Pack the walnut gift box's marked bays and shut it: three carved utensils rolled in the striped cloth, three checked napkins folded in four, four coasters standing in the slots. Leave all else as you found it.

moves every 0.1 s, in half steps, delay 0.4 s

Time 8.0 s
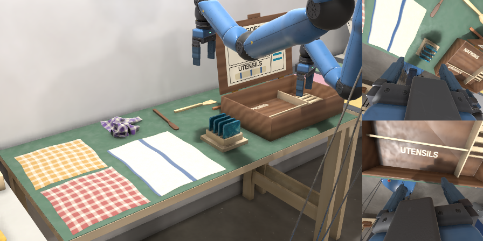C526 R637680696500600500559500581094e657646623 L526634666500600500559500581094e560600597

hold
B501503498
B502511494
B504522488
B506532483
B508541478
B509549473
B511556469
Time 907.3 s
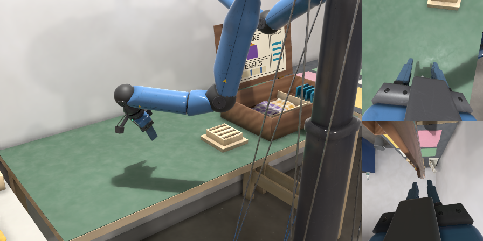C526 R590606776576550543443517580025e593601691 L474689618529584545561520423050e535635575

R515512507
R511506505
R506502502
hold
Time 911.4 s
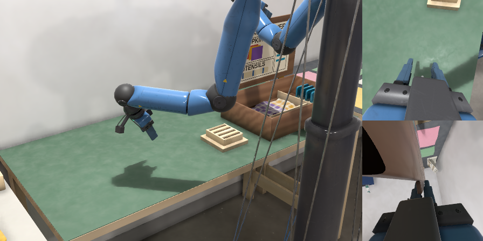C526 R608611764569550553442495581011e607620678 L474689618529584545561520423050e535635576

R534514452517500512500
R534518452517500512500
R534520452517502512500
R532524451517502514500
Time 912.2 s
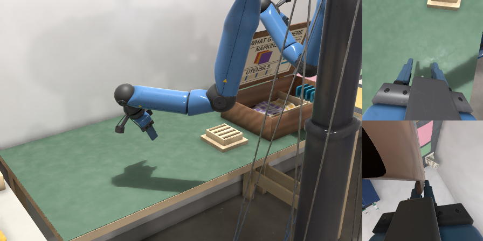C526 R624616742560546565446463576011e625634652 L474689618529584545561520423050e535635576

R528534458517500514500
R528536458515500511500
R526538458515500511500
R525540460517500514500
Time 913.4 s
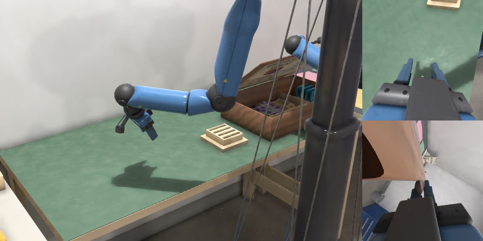C526 R644640715549532581463423553011e659628603 L474688618529584545561520423050e535635576

R515554473517500514500
R514554475515498513500
R513556477515500511500
R511558478517500512500
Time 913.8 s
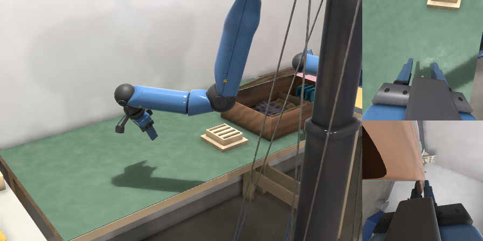C526 R648651708546525585470414542011e665622594 L474688618529584545561520423050e535635576

R510558480517500514500
R510558482517500514500
R507558483517500514500
R506558487515500511500
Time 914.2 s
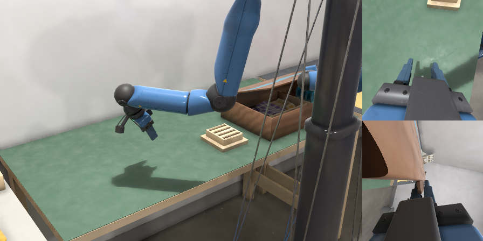C526 R652664703544518588478407530011e667620591 L474689618529584545561520423050e535635576

R504556489514500510500
R503548490514500510500
R502542492512500510500
R502536494508500507500
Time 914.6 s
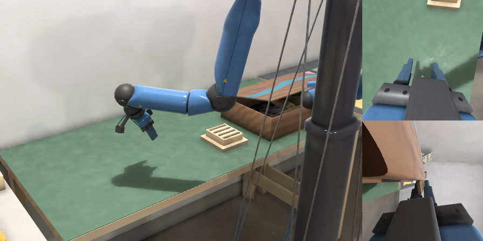C526 R654677700542510590488402517011e665622593 L474688618529585545561520423050e535635576

R500530494506500506500
R499522496506500506500
R501516496505500504500
R501512496503500503500
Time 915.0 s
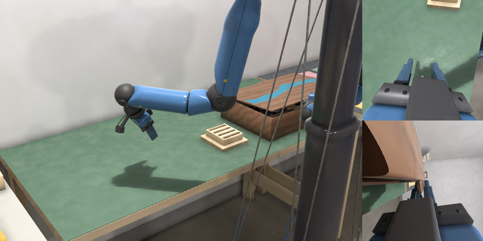C526 R655687699541504591495400507011e661626599 L474688618529585545561520423050e535635576

R501510498
hold
hold
hold
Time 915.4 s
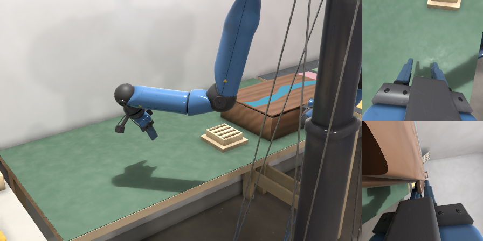C526 R655692699541501591498400502011e658628603 L474689618529584545561520423050e535635576

R501502498502500501500
R500504500
R500506500
R500508500500500500500
hold
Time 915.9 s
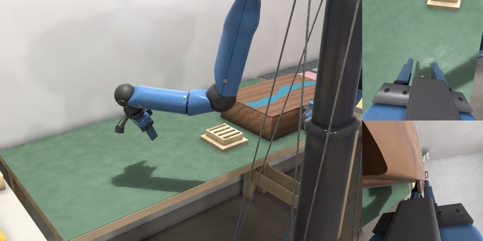C526 R655693699541501591499400502011e657629604 L474689618529584545561520423050e535635576

hold
R500504500498500499520
R500502500 L499498502500500500505
R500500500
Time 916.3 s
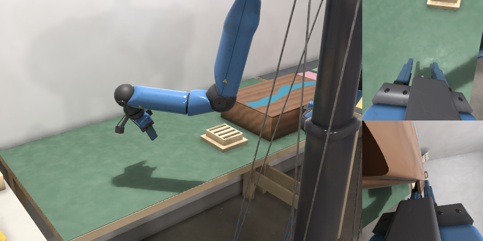C526 R655693699542500591500400500011e657629605 L474689618529584545561520423050e535635576

R503500499 L500500500500500500509
R504500499500502500500
R505498497500504500500 L501500498500500500504
R508498496500504500500
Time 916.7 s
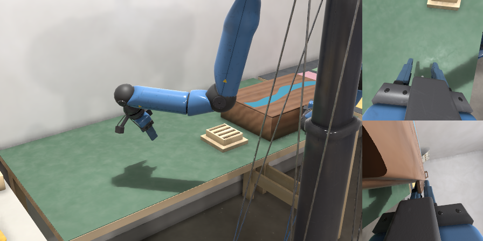C526 R655693699542500591500400500011e657629605 L474689618529584545561520423051e535635576

R513500493500506500506 L500498500500500500505
R523500488500512500500
R531500482500518500509 L500500500500500500504
R539496476500522500500
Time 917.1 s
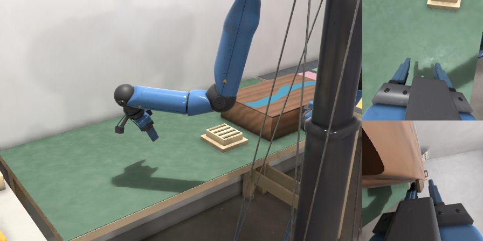C526 R656693698543500590500400500031e657629605 L474689618529584545561520423063e535635576

R542488473498526499514 L500500500500500500505
R540480471500528500500
R538474472500526500513 L500500500500500500504
R534470473500524500500
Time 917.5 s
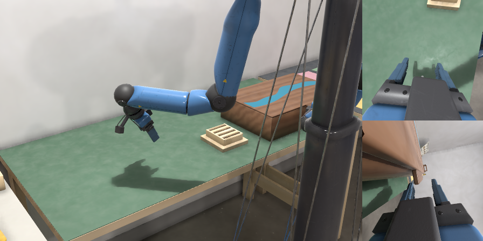C526 R661693695552500585500400500046e658629605 L474689618529584545561520423072e535635576

R531464474500524500510 L500498500500500500504
R524456478500520500500
R519452479501516498508 L500500500500500500505
R515454484501514498500
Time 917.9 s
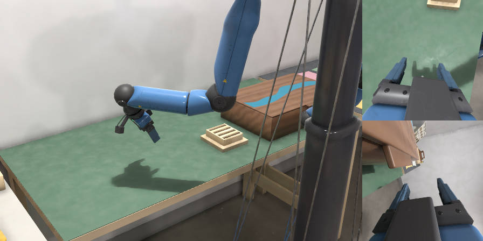C526 R670688689568501573500400501073e659628603 L474689618529584545561520423081e535635576

R512460487500512500500 L502500501500500500504
R509470490502508501500
R506482494503506499500
hold
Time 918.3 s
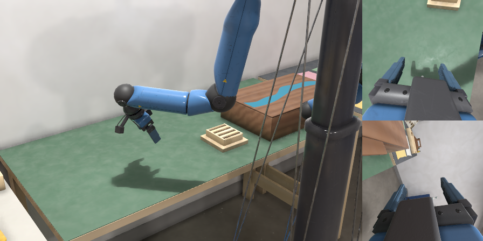C526 R675679684578501563500400501091e662625598 L474689618529584545561520423090e535635576

R499498502500500500500
hold
hold
hold
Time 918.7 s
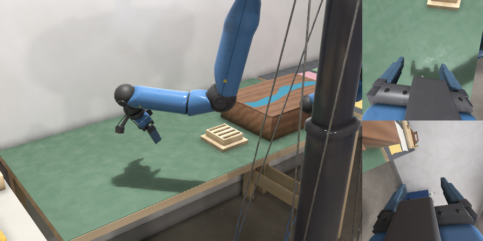C526 R677673682582500558500400500091e663623595 L474689618529584545561520423094e535635576

hold
L498500499
hold
hold
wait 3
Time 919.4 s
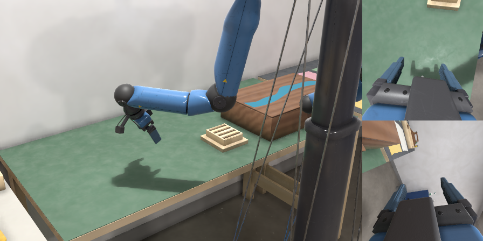C526 R677673682581500558500400500091e663623595 L474689618529584545561520423094e535635576

hold
hold
hold
hold
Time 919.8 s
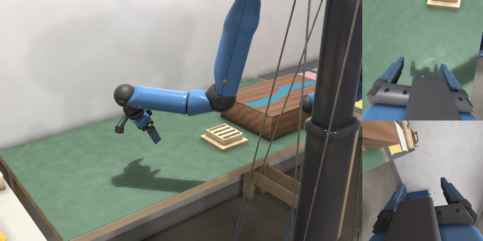C526 R677673682581500558500400500091e663623595 L474689618529584545561520423094e535635576

hold
hold
hold
hold
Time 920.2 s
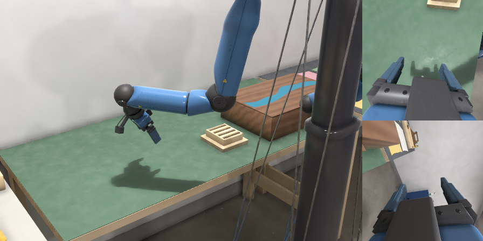C526 R677673682581500558500400500091e663623595 L474689618529584545561520423094e535635576

done
